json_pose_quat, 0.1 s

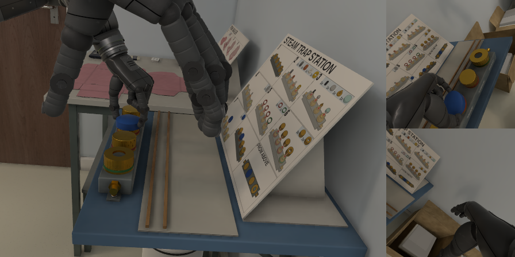R 473 -340 282, 0 0 -100, 100 0 0, 96, tips 15 -12 123, 21 106 124, 4 106 125, -13 107 122, -28 104 102. L 458 127 69, 0 0 -100, -82 57 0, 35, tips 15 -11 124, 15 -78 125, 7 -45 63, -10 -42 56, -22 -42 51. Base. Camera 478 -603 386, 15 90 -41, 99 -12 11
{"right": {"position": [0.473, -0.340, 0.282], "rotation": [0.001, -0.707, -0.707, 0.001], "gripper": 0.096, "thumb": [0.015, -0.012, 0.123], "index": [0.021, 0.106, 0.124], "middle": [0.004, 0.106, 0.125], "ring": [-0.013, 0.107, 0.122], "little": [-0.028, 0.104, 0.102]}, "left": {"position": [0.458, 0.127, 0.069], "rotation": [0.000, 0.465, -0.885, 0.000], "gripper": 0.035, "thumb": [0.015, -0.011, 0.124], "index": [0.015, -0.078, 0.125], "middle": [0.007, -0.045, 0.063], "ring": [-0.010, -0.042, 0.056], "little": [-0.022, -0.042, 0.051]}, "base": [0.000, 0.000, 0.000]}

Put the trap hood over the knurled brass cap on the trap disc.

{"right": {"rotation": [0.001, -0.707, -0.707, 0.000]}, "left": {"position": [0.458, 0.126, 0.071], "rotation": [0.001, 0.469, -0.883, 0.000], "gripper": 0.036, "thumb": [0.015, -0.010, 0.124], "index": [0.016, -0.078, 0.125], "little": [-0.021, -0.041, 0.052]}}
